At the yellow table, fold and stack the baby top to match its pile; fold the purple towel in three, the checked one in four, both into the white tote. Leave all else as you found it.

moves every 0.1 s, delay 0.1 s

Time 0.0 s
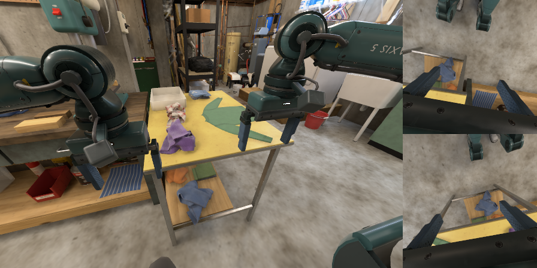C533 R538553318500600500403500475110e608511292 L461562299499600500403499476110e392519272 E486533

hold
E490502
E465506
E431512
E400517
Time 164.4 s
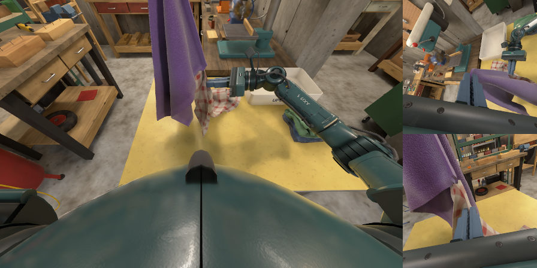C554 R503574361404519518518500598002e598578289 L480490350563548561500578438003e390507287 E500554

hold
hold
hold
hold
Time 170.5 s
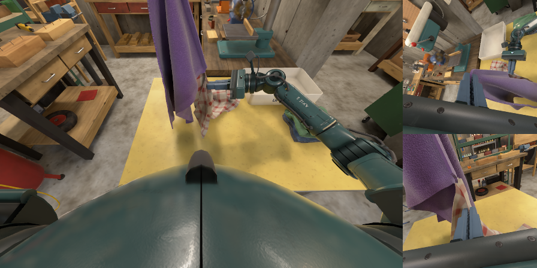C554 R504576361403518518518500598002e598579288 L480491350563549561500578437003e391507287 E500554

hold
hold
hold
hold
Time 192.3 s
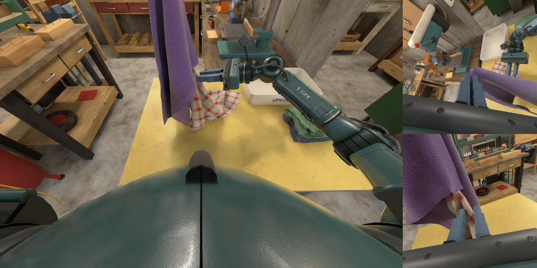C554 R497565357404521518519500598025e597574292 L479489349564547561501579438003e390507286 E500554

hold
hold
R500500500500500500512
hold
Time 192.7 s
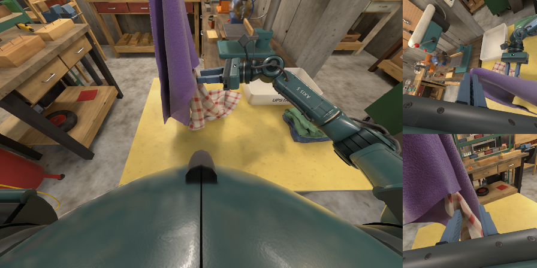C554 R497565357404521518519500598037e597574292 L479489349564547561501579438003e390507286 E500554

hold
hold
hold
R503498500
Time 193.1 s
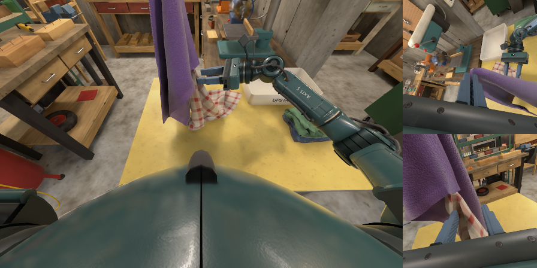C554 R497565357404521518519500598044e597574292 L479489349564547561501579438003e390507286 E500554

R508496500500500500504
R512493499
R514491499500499500500
R511489498500493501500
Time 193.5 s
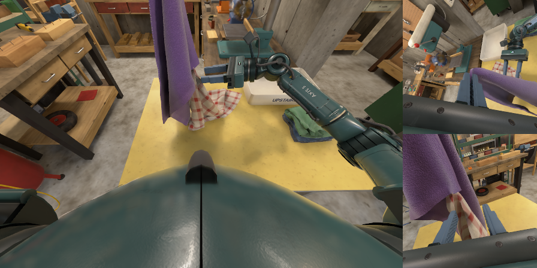C554 R500563357404521518519500598048e599573291 L479489349564547561501579438003e390507286 E500554

R506487498500487501500
R502485497500484502500
R501484496500484502500
R501486496500487502500
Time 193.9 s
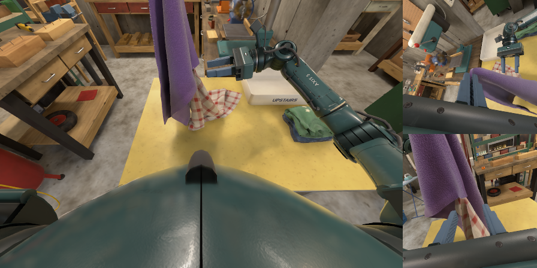C554 R503556356402518496496500600048e595570296 L479489349563547561501579438003e390507286 E500554

R501490497500491501500
R500495499500495500500
hold
R500500500
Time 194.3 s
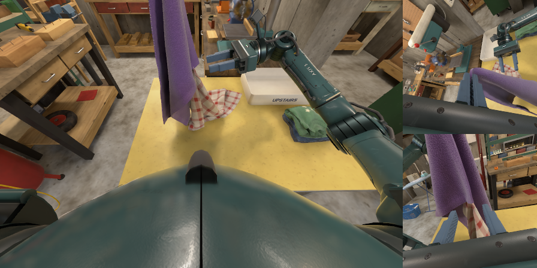C554 R503553355402517487487500599048e592568299 L479489349564547561501579438003e390507286 E500554

hold
hold
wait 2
R496501499
R492502498500500500496
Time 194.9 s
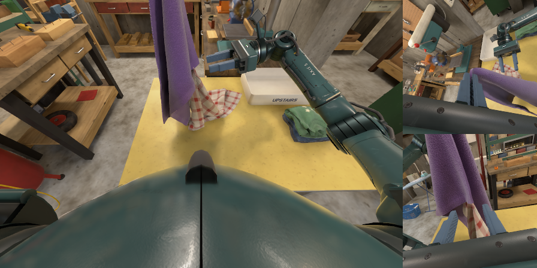C554 R503553355402518488488500599048e592568299 L479489349564547561501579438003e390507286 E500554

R486502496
R481503495500500500497
R479503494
R480503494
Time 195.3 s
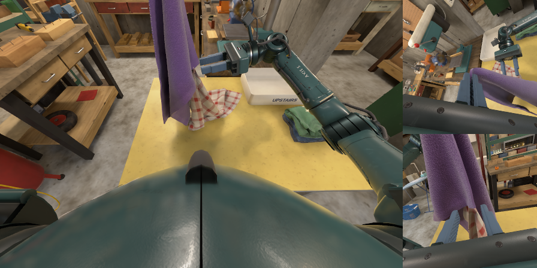C554 R497554353402518488487500599042e590569300 L479489349564547561501579438003e390507286 E500554

R485502496
R490502497
hold
hold
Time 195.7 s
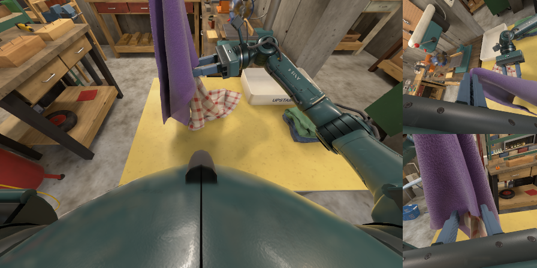C554 R491555351402518488487500599042e587570300 L479489349564547561501579438003e390507286 E500554

R500500500
R500500500500500500484
hold
hold
hold
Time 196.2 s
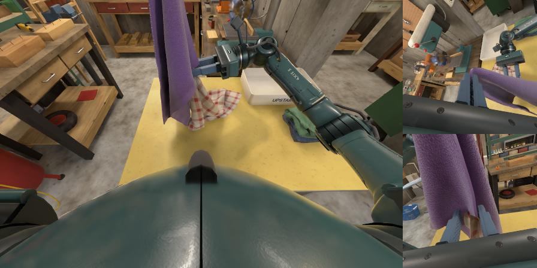C554 R491555351402518488488500599028e587570300 L479489349564547561501579438003e390507286 E500554

R500500500500500500487
hold
hold
hold
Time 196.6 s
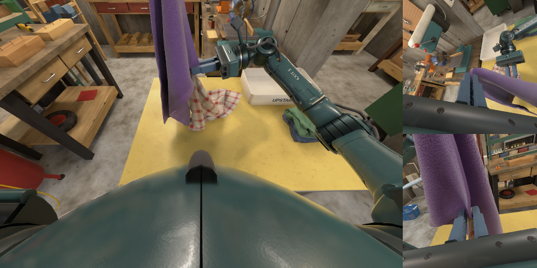C554 R491555351402518488488500599013e587570300 L479489349564547561501579438003e390507286 E500554

R500500500500500500494
R500500500500500500494
hold
hold
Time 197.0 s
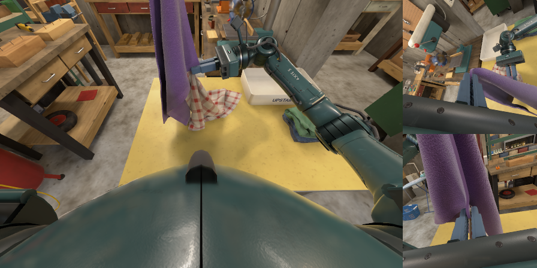C554 R491555351402518488488500599008e587570300 L479489349564547561501579438003e390507286 E500554

hold
hold
hold
hold
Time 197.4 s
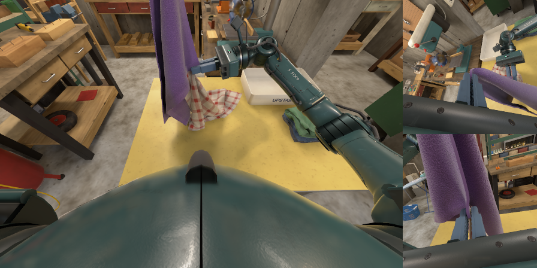C554 R491555351402518488488500599008e587570300 L479489349564547561501579438003e390507286 E500554

hold
hold
hold
hold
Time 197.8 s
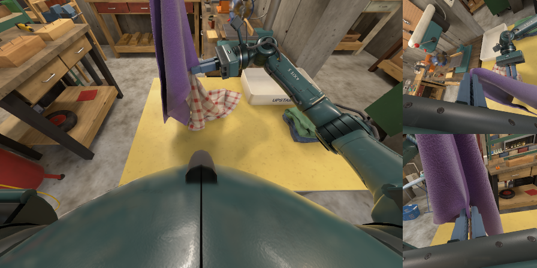C554 R491555351402518488488500599008e587570300 L479489349564547561501579438003e390507286 E500554

hold
hold
hold
hold
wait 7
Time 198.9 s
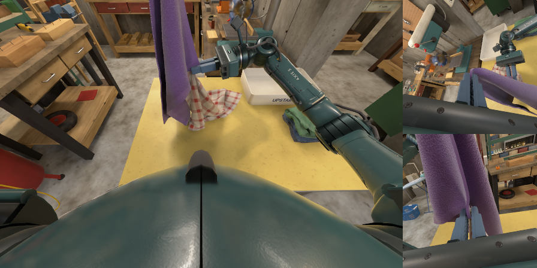C554 R491555351402518488488500599008e587570300 L479489349564547561501579438003e390507286 E500554

hold
hold
hold
hold
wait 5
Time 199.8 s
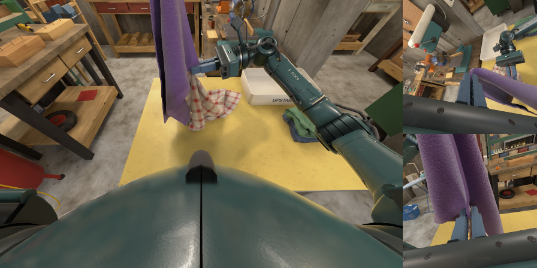C554 R491555351402518488488500599008e587570300 L479489349564547561501579438003e390507286 E500554

hold
hold
hold
hold
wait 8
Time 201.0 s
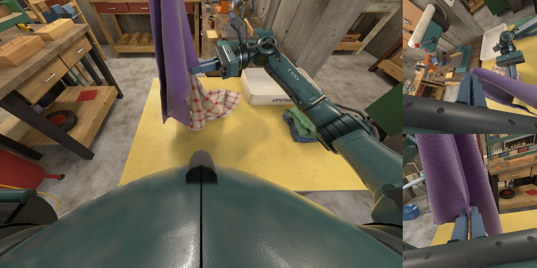C554 R491555351402518488488500599008e587570300 L479489349564547561501579438003e390507286 E500554

hold
hold
hold
hold
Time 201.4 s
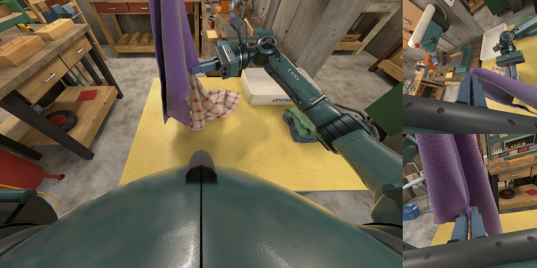C554 R491555351402518488488500599008e587570300 L479489349564547561501579438003e390507286 E500554

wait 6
R500500500500500500508
hold
hold
hold
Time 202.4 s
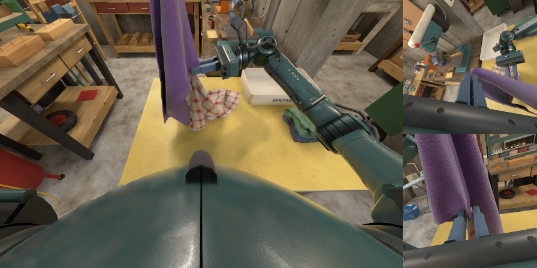C554 R491555351402518488488500599016e587570300 L479489349564547561501579438003e390507286 E500554

R500499500500500500514
hold
R500500500
hold
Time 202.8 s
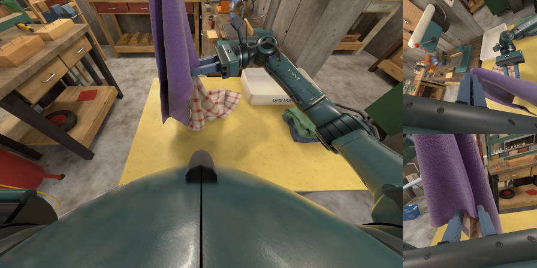C554 R491555352402518488488500599030e587570300 L479489349564547561501579438003e390507286 E500554

hold
hold
hold
hold
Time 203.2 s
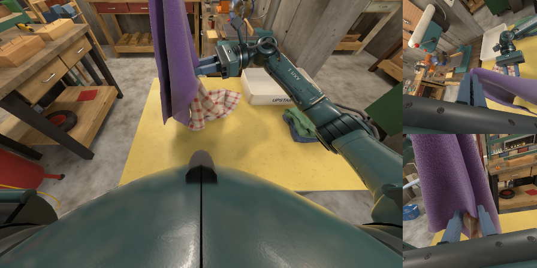C554 R491555352402518488488500599030e587570300 L479489349564547561501579438003e390507286 E500554

hold
hold
hold
hold
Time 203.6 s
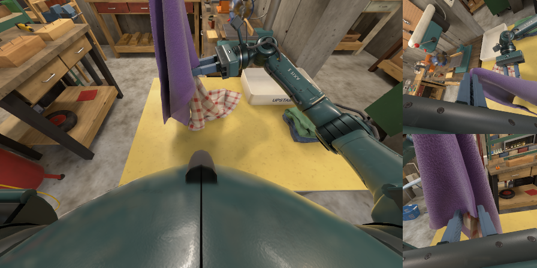C554 R491555352402518488488500599030e587570300 L479489349564547561501579438003e390507286 E500554

hold
hold
hold
hold
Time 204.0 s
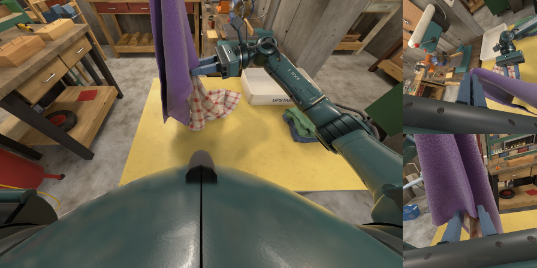C554 R491555352402518488488500599030e587570300 L479489349564547561501579438003e390507286 E500554

hold
hold
hold
hold
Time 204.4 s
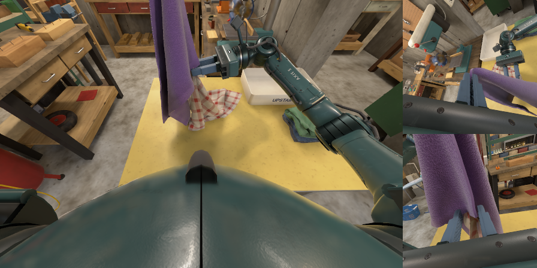C554 R491555352402518488488500599030e587570300 L479489349564547561501579438003e390507286 E500554

hold
R500500500500500500486
R500498500
R501496500500500500472
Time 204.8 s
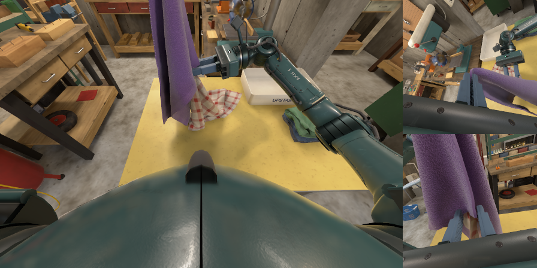C554 R491555352402518488488500599023e587570300 L479489349564547561501579438003e390507286 E500554

hold
hold
hold
hold
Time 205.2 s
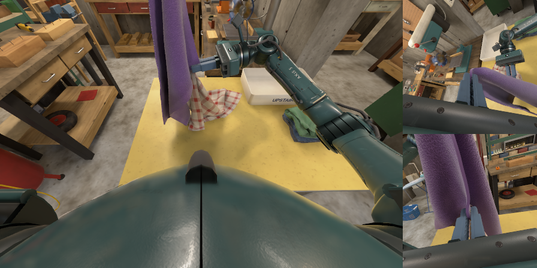C554 R491554352402518488488500599006e587570301 L479489349564547561501579438003e390507286 E500554

hold
hold
hold
hold
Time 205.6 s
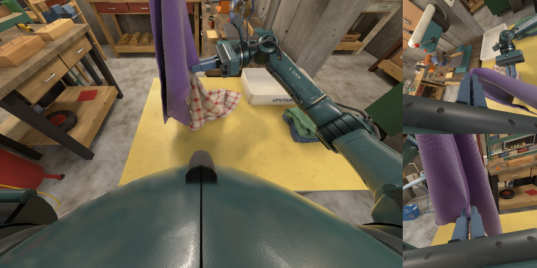C554 R491554352402518488488500599006e587570301 L479489349564547561501579438003e390507286 E500554

hold
hold
hold
hold
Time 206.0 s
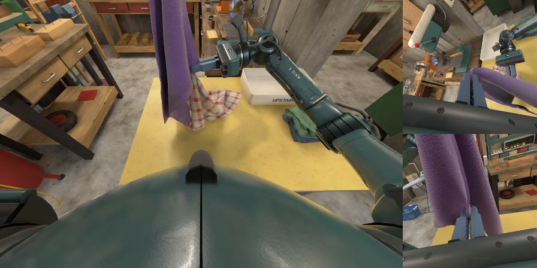C554 R491554352402518488488500599006e587570301 L479489349564547561501579438003e390507286 E500554

hold
hold
hold
hold
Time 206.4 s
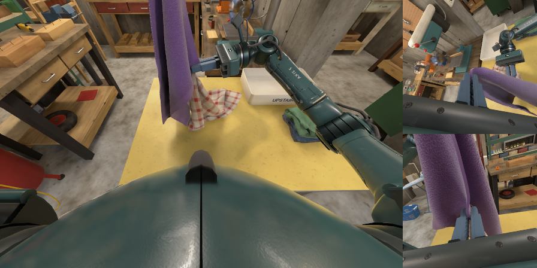C554 R491554352402518488488500599006e587570301 L479489349564547561501579438003e390507286 E500554

hold
hold
hold
hold
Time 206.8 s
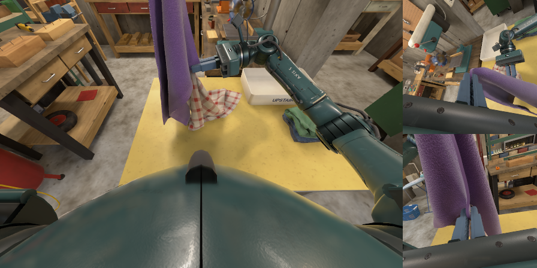C554 R491554352402518488488500599006e587570301 L479489349564547561501579438003e390507286 E500554

R502498501502501499500 L497500501
R506496502505502496500 L493501503
R510493504508503493500 L488502506
R513490506510505491500 L484502508
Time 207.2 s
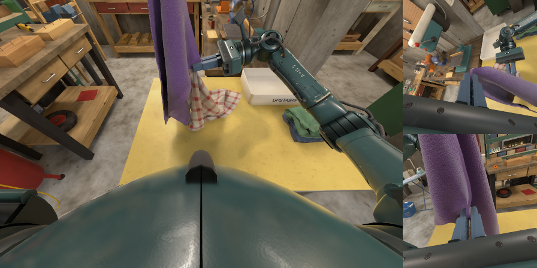C554 R493553352403522491490496599006e588569301 L477489350564547561501579438003e390508286 E500554

R514487507511505490500 L482503508
R513487507511505490500 L482503508
R512486507512505490500 L482504508
R510485507512505490500 L483504508
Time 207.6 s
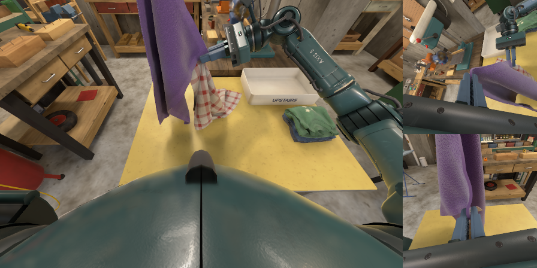C554 R499547355408538505496478597006e595559301 L469491354564547561501579438003e386512284 E500554

R509484508512505490500 L483504509
R509483508512506490500 L482505509
R507482507512506490500 L483506508
R507480507511505490500e503474503 L483505508
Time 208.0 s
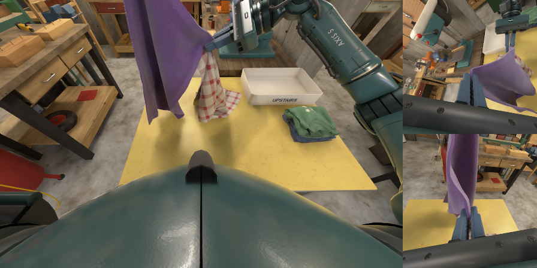C554 R502541358414548519499463593006e597552302 L462493358564547561501579438003e385514283 E500554

R507478508511505489500 L483505508
R507477508512506490500 L484506508
R505476508512506490500 L483507509500499501500
R505476509511505490500 L483506509
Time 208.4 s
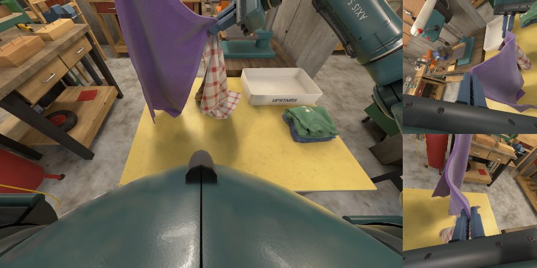C554 R505532362425556535500447585006e598541303 L455495361564547561501579438003e383517282 E500554

R503474509511506490500 L484506510
R502474510511508491500 L485506510
R501472511511508491500 L484505510
R501470512511508491500 L484505510
